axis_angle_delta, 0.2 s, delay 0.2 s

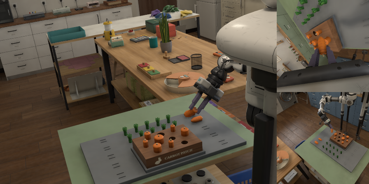R 652 -60 175, 12 68 -72, -34 -65 -67, 24. Base. Camera -287 671 784, 82 -42 -39, -50 -86 -12

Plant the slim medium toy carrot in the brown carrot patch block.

position: -2.9 5.8 0.1; rotation: 0.07 0.67 -0.74 51.0; gripper: 1.8
base: 0.0 0.0 0.0
